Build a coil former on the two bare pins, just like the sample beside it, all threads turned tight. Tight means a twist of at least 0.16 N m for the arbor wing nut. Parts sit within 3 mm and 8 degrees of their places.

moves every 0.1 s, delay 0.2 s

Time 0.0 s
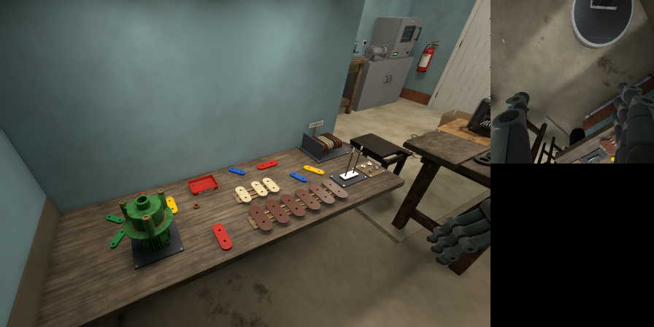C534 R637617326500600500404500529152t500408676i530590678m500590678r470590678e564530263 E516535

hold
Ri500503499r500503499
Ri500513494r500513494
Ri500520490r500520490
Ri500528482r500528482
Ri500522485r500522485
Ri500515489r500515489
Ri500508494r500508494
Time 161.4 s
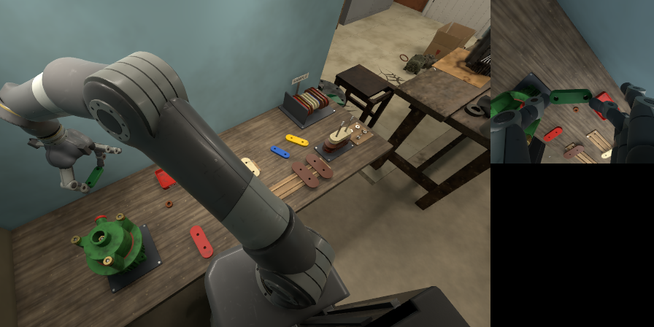C555 R381653353500600501520499598070t500447676i530595676m500540672r470603673e465549313 E477555

R557501527500506500500
R558500528500506500500
R558499527500507499500
R557500526500507499500
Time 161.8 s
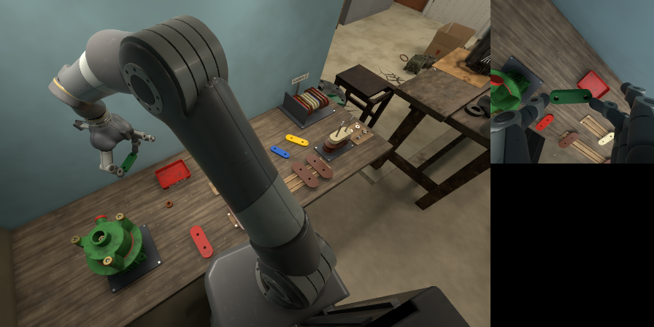C555 R406652365499600501529499596070t500447676i530595676m500540672r470603673e480539314 E477555

R557500527500506499500
R558500527499506499500
R558500528500506499500
R557500527500507500500t500508499m500490498
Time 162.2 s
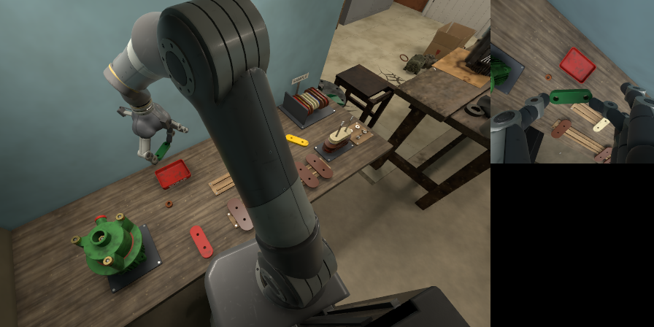C555 R429652376500600501537499593070t500447676i530595676m500540672r470603673e492534314 E477555

R557499526500507500500
R558499528500506499500
R557500528500506499500
R557501526500506499500
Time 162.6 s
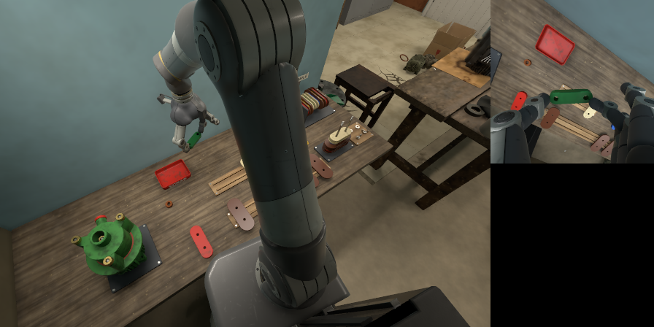C555 R455652387500600501546499589070t500447676i530595676m500541672r470603673e501531315 E477555

R558501524500506499500
R560500522500506500500
R561501519500506500500
R561501514501507499500
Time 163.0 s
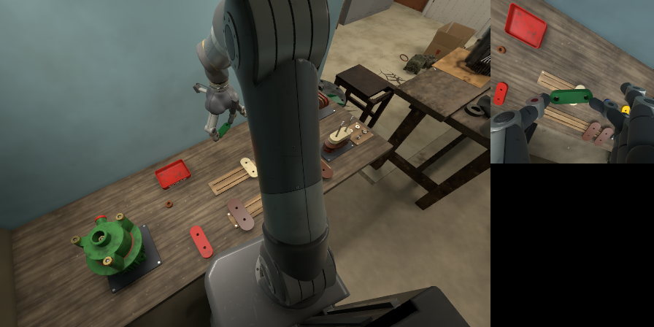C555 R481652399501600501554499584070t500448676i530595676m500541672r470603673e508532319 E477555

R562502510501507499500e521500505
R562502508500506500500
R564502507500506500500
R563502506501506499500
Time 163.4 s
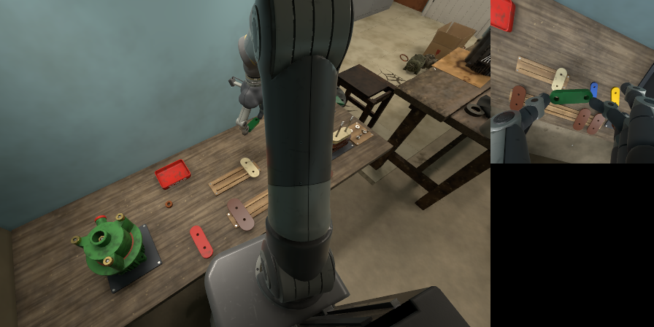C555 R512652407501600501563499577070t500448676i530595676m500541672r470603673e517532322 E477555

R562503505501506499500
R563503506500505500500
R564503507500506500500
R563503506500506499500
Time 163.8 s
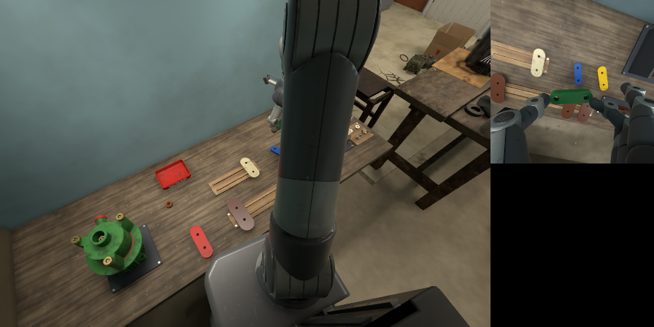C555 R540654409501600501570498571070t500448676i530595676m500541672r470603673e525534325 E477555

R562502505500506499500
R563502505500506499500
R563503506501506500500
R561503506501506500500
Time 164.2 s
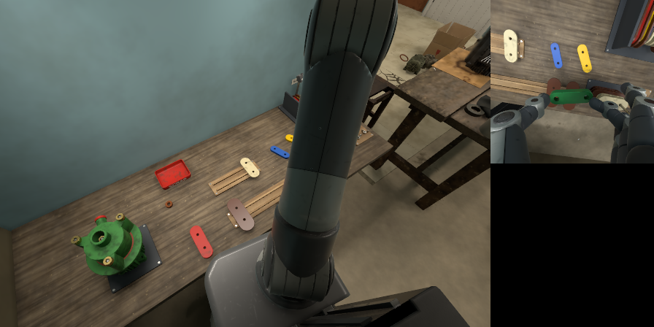C555 R565655411501600501575499566070t500448675i530595676m500541672r470603673e535538331 E477555

R556502505500505499500
R548502504500504499500
R539502503501504500500
R530501503501503500500
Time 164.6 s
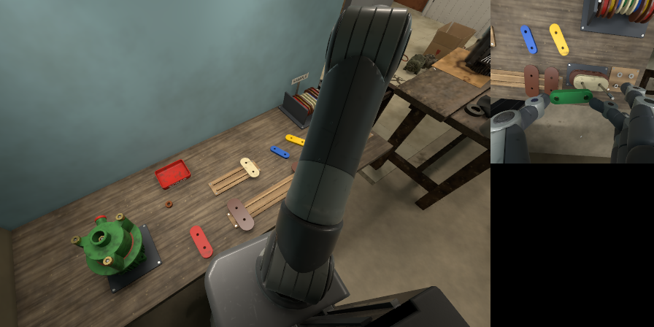C555 R596656414501600500582499558070t500448675i530595676m500541672r470603673e546546337 E477555

R520500502501502499500
R511500501
hold
hold
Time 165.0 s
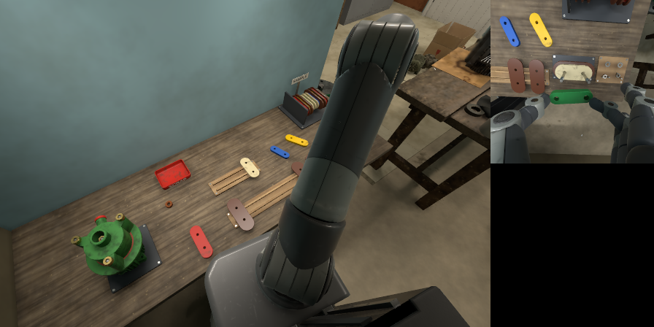C555 R610657415501600501584499554070t500448675i530595676m500541672r470603673e553552340 E477555

hold
R500500500
hold
R500500500
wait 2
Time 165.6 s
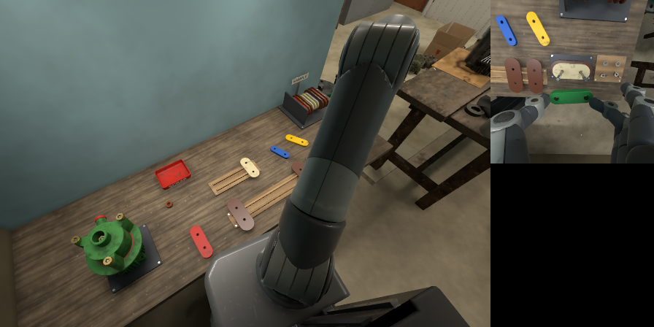C555 R611657415502600501584498554070t500448675i530595676m500541672r470603673e554552340 E477555

R496499506500503500500
R492499512500505500500
R490501514500505500500
R491502512500505499500
R495504507
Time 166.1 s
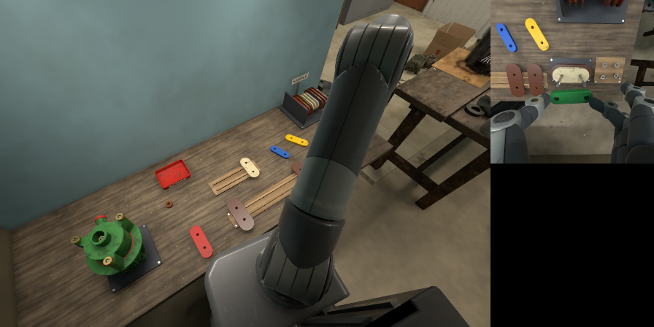C555 R609657418502600501587498550070t500448675i530595676m500541672r470603673e553553342 E477555

R498506502500501500500
R501507500
R501505500
R500503500
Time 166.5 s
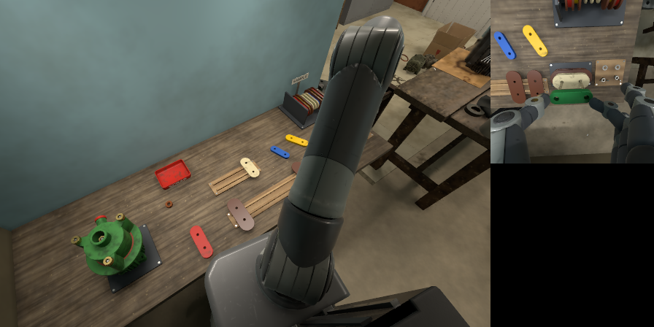C555 R607659421502600501589498546070t500448675i530595676m500541672r470603673e552555344 E477555

hold
hold
hold
hold
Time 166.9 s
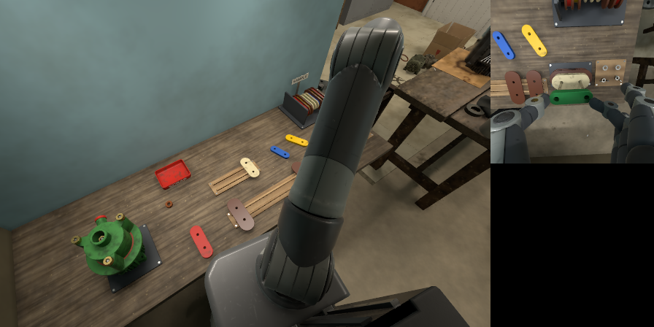C555 R607660421502600501589498546070t500448675i530595676m500541672r470603673e552556345 E477555

R500510500
R500520500
R499528500
R498535500
R497544499
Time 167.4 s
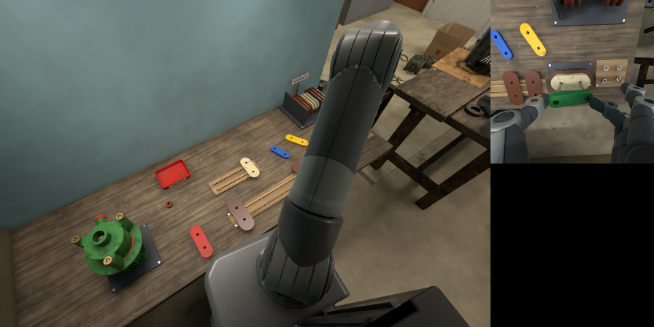C555 R608663421503600501589497546070t500446675i530595676m500540670r470603673e553557346 E477555

R495550499
R498529502t500508500m500490493
R498510499t500507500
R498505499m500493493
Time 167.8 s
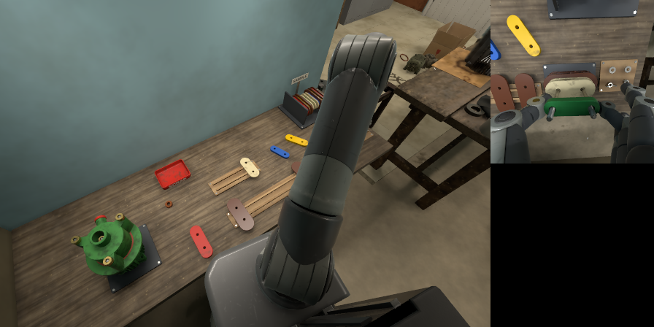C555 R607677420503600501589497546060t500452675i530595676m500535670r470603674e553562348 E477555

Rm500494495
Rt500504500
Rt500505500
Rt500503500m500497499r500504498
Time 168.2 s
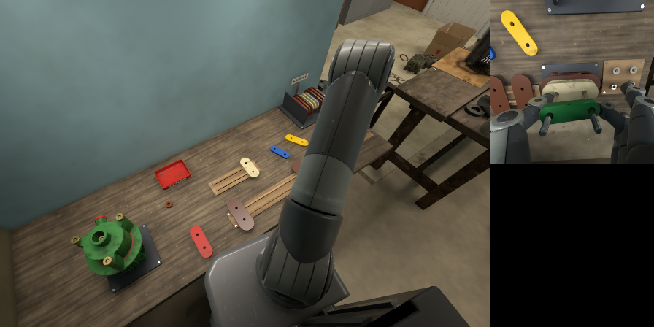C555 R607680420502600501589498546053t500455675i530595676m500532664r470603674e555564350 E477555

Rt500501500m500499500r500501499
R498498502t500499500m500501502r500499500
R498490502t500498500m500502504r500499501
R498479502t500497500m500503507
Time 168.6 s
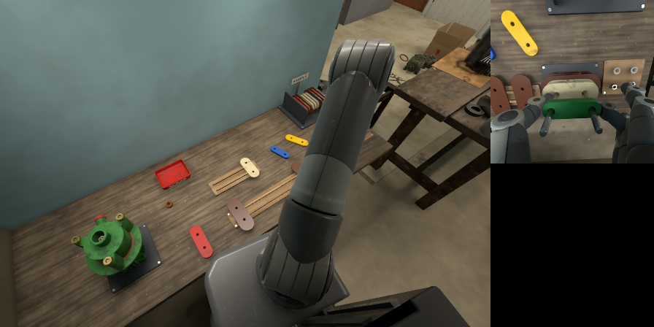C555 R607680420502600501589498546053t500455676i530595676m500532663r470604673e555564350 E477555

R498464501500500501500t500496500m500503508
R497453500499499501500t500485500i500514493m500517512r500510493
R487452496499494501500t500478500i500520489m500530509r500511492
R474457493499487501500t500473500i500522486m500535505r500516488
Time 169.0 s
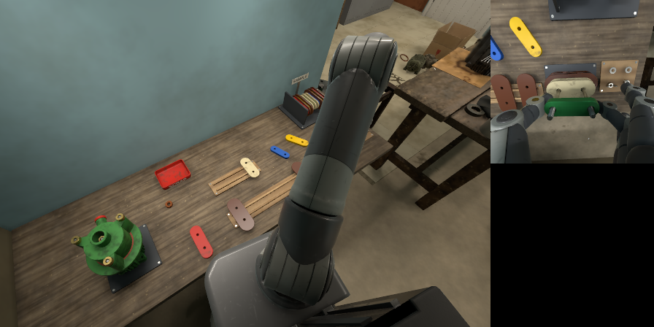C555 R607672421501600501589498546062t500452676i530595676m500538670r470604673e554560347 E477555

R458471488499480501500t500482500i500516489m500523500r500512491e484470477
R447486484499475500500i500511491m500510498r500510492e481470475
R442493482499473500500i500507494r500506495
R441494483499473500500
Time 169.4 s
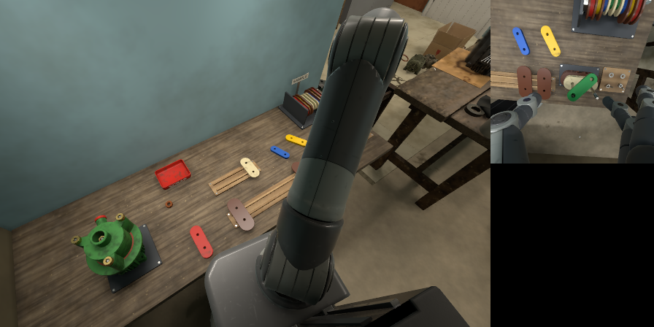C555 R596654418500600501579499562120t500428676i530617663m500572679r470618662e548548339 E477555

R442494483500473500500i500503497r500502498
R442496483500473501500i500503497
R442501482499473501500
R443507483499473500500i500503497r500503497
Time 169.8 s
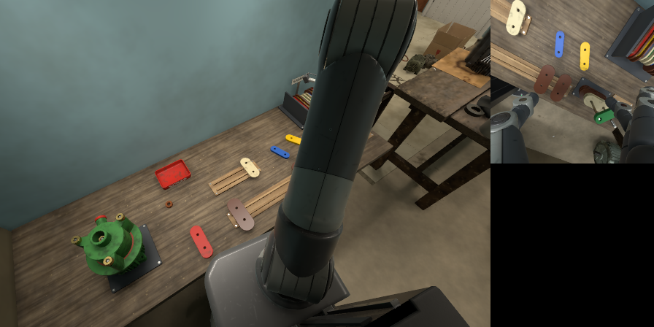C555 R573651411501600501551499586125t500425676i530620661m500573678r470624658e538537328 E477555

R447518485499475500500i500503497
R450529486499477501500i500506494
R455537487500479501500
R458541487500481500500
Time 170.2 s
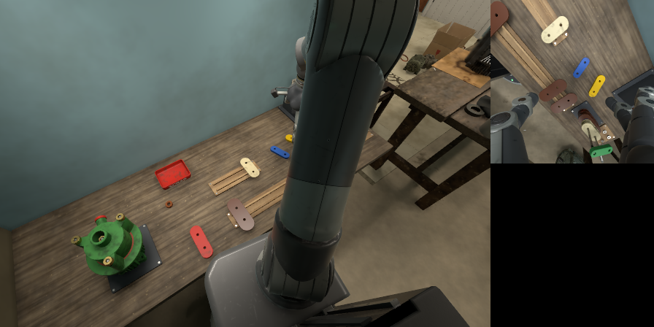C555 R545655403501600501507499600125t500425676i530618663m500573678r470622659e531532321 E477555

R459542487500481500500
R459542488500481501500
R463539489500483501500
R467534490501485501500
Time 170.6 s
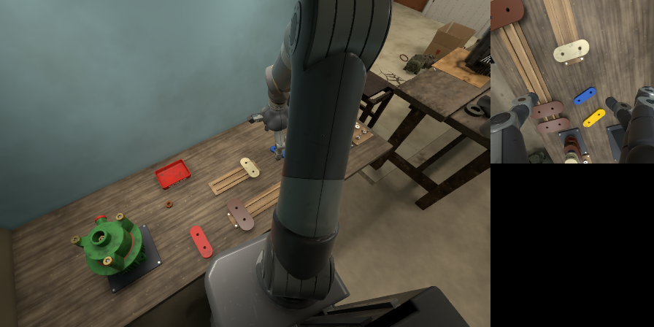C555 R525672398501600501475500597125t500425676i530619662m500573678r470622659e527535327 E477555

R473528491501487501500
R479522494500490500500
R485516496500493500500
R490510497501495500500
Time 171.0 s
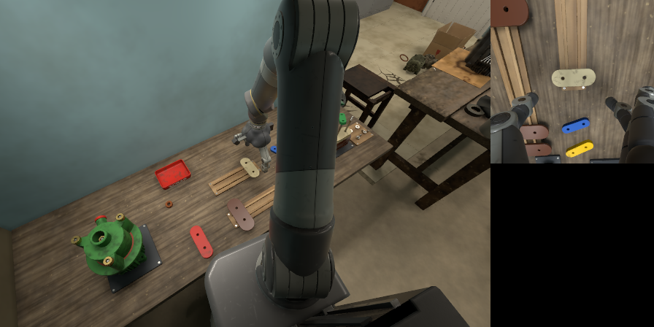C555 R510688394499600501452499588125t500425676i530619662m500573678r470622659e523540335 E477555

R495505498
R499501499
hold
hold
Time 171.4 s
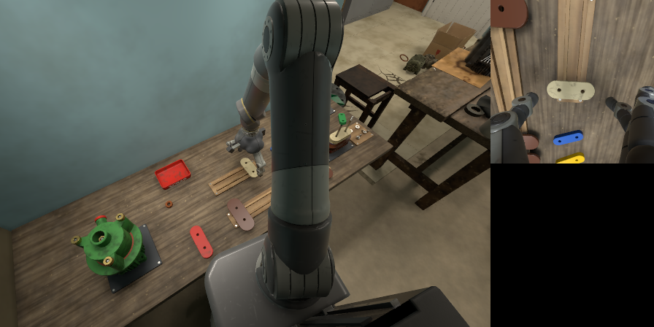C555 R505693392500600501445499584125t500425676i530619662m500573678r470622659e520543338 E477555

hold
R501509500
R501517500500501500500
R501521500
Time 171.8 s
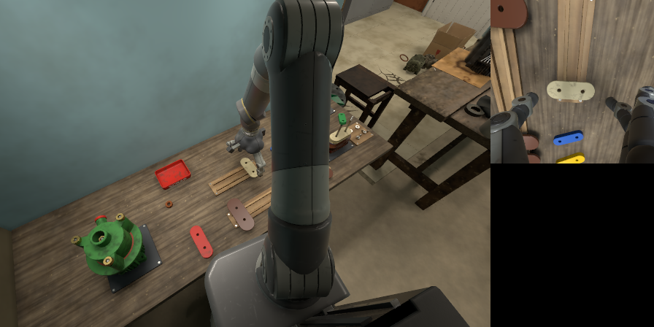C555 R505694392500600501445499584125t500425676i530619662m500573678r470622659e520543338 E477555

R500519500
R500516499
R500512500
R500507500
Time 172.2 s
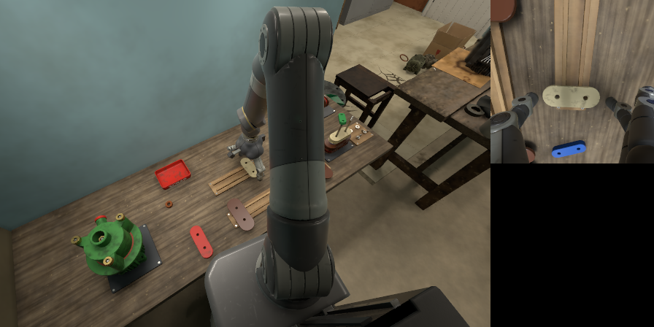C555 R505702392500600501446499584125t500425676i530619662m500573678r470622659e519547343 E477555

hold
hold
hold
Rt500504499m500495500r500502498
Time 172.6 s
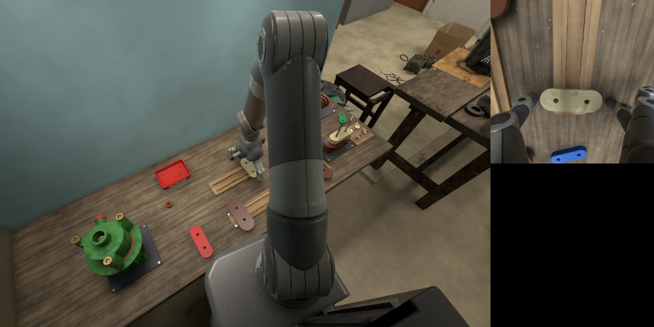C555 R505705392500600501446499584125t500425676i530619662m500573678r470622659e518550345 E477555

Rm500494500
Rt500504499
Rt500503500m500494500
Rm500494500
Rt500502500m500494500
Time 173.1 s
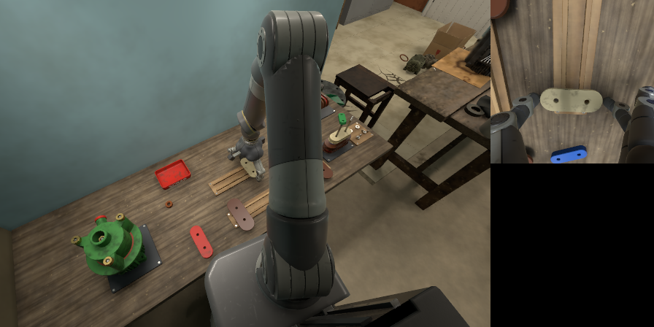C555 R505705392500600501446499584116t500429675i530619662m500568678r470621660e519550345 E477555

Rt500503500m500494500
Rt500501501m500496501
Rt500505501i500503497m500491501r500501499
Rt500509502i500499501m500486501r500496503
R500498500t500510501i500495504m500486500r500493506
R500490500t500511501i500494505m500484500r500492506
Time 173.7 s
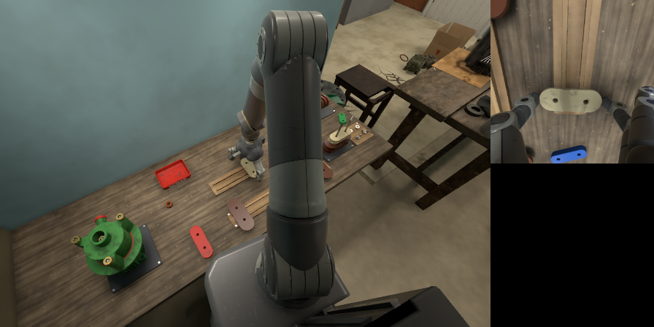C555 R505705392500600501446499584110t500429676i530618663m500563678r470621661e518550345 E477555

R503480501500501501500i500493505r500494504
R512468503500505501500r500495503
R522460504499510500500i500497502r500494504
R532456507499514500500r500493504
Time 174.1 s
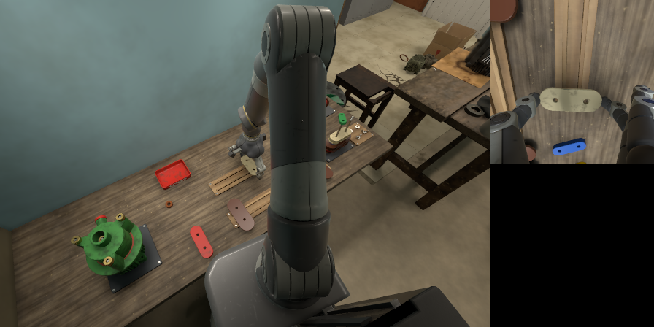C555 R507699392499600501448498585109t500430676i530610669m500562678r470611668e520547342 E477555

R539456509500516500500
R542456509500518500500i500501499
R542456510499518500500r500496502
R542457510499518500500r500495502
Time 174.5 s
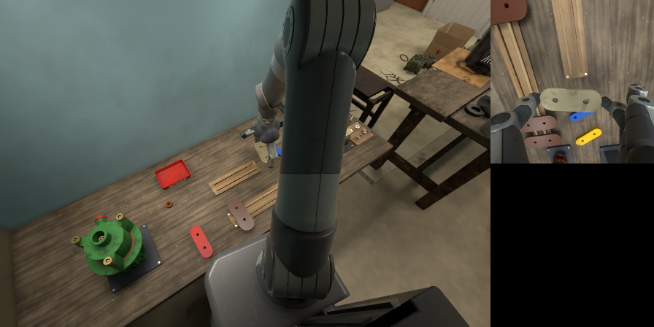C555 R521679395499600502468498595109t500430676i530606671m500562678r470603673e526537330 E477555

R544459510500519499500
R548464511500520499500r500496502
R551470512499521500500r500496502
R555480512499523500500
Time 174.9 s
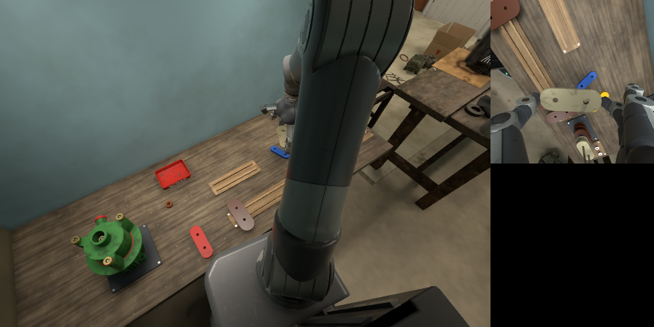C555 R538662399500600502493498600108t500430676i530603674m500562678r470598675e530532321 E477555

R558487513500525500500
R560494513500525499500
R560499513500525499500e521515518
R560501514500525500500
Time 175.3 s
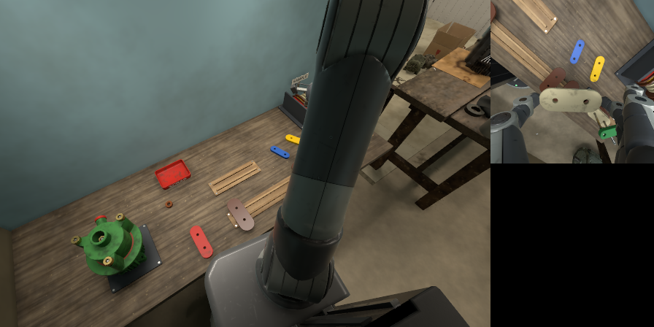C555 R566652405500600501533499594109t500430676i530603674m500562678r470595676e536533322 E477555

R560501513501525500500
R554504511501523499500
R548506510500520499500
R539508509500517499500
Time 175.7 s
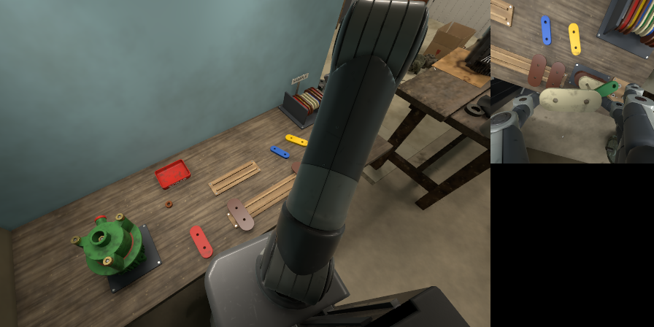C555 R593652410500600501566499575109t500430676i530603674m500562678r470595676e545541331 E477555

R531509507501513499500
R521507504501509499500
R513505502501506499500
R507502502
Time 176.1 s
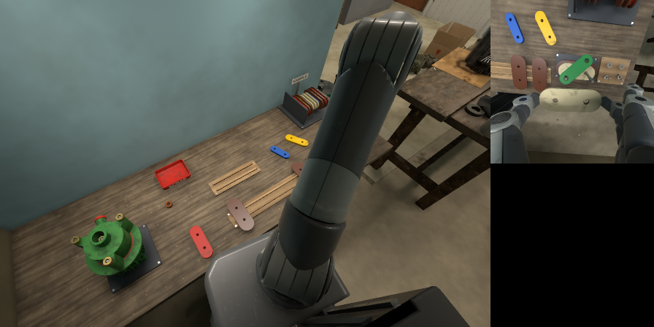C555 R608655413501600500581499558109t500430676i530603674m500562678r470595676e553550339 E477555

hold
hold
hold
hold
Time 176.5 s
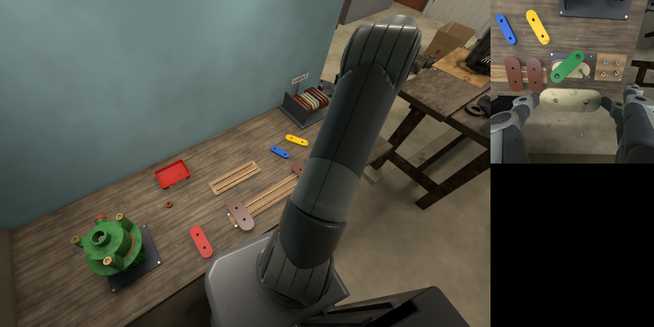C555 R612657414501600501584499553109t500430676i530603674m500562678r470595676e555552340 E477555

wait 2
R495502506
R491505513
R489506517500499500500
R489506516
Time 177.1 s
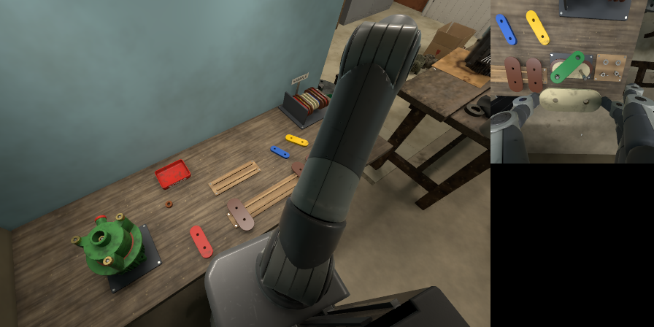C555 R611657415501600501584498554109t500430676i530603674m500562678r470595676e554553341 E477555

R493508510
R497509504
R500507501
R500506500
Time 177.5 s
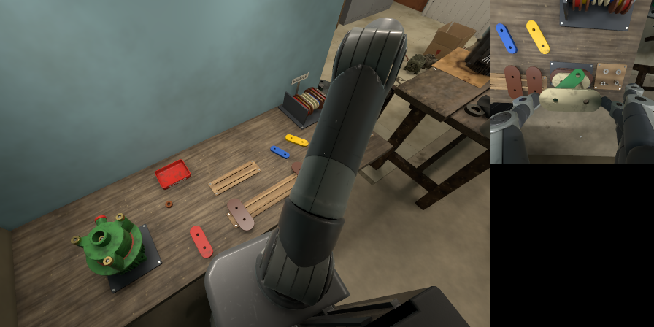C555 R607660421501600501584498554109t500430676i530603674m500562678r470595676e554556344 E477555

hold
R500501500
hold
hold
